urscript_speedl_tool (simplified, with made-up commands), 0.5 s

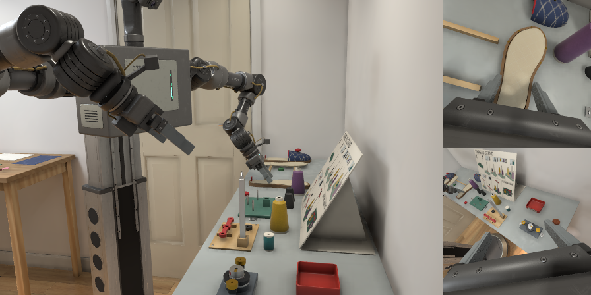R -97 119 726, 62 67 41, 51 5 -86, 110. L 194 431 1582, 57 81 -9, -15 0 -99, 64. Base. Camera 464, -1 18 98, 100 3 0

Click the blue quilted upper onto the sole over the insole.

right: speedl(in_tool([0.000, 0.000, 0.000, 0.00, 0.00, 0.00]), a=5)
right: rq_move(0)
left: speedl(in_tool([0.090, 0.013, -0.018, -0.32, 0.02, 0.40]), a=5)
left: rq_move(0)
set_base([0.000, 0.000, 0.000])
